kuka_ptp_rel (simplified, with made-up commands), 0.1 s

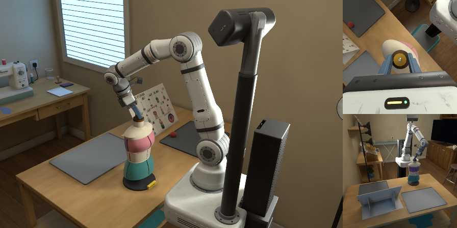R joints -3 15 107 -20 79 142, 464 -55 383, -32 -35 -88, -74 67 0, 37. Torso joints 599. Base. Camera -305 964 977, 46 -78 -42, -86 -52 4

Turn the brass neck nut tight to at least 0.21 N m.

PTP_REL {A1 -1.21, A2 -2.42, A3 3.38, A4 -3.49, A5 -4.88, A6 -7.89}
